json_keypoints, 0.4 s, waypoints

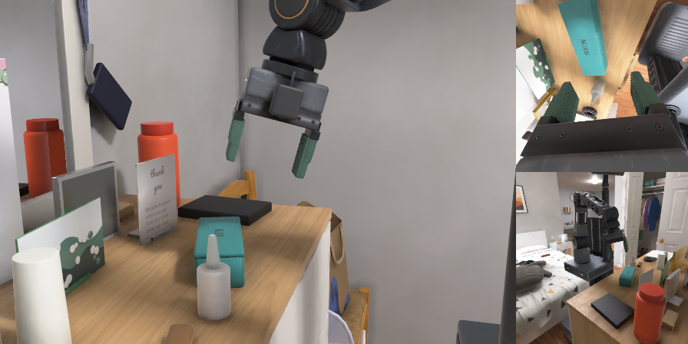R 156 436 151, -10 25 -96, 34 -90 -27, 77. Camera -462 268 269, 94 27 -21, 28 -96 -1
{"arm": {"points": [167.8, 405.9, 266.7, 139.9, 479.1, 163.8, 172.7, 392.1, 138.2]}}

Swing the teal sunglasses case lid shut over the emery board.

{"arm": {"points": [165.9, 400.2, 277.6, 134.8, 480.7, 176.8, 173.4, 378.2, 146.9]}}
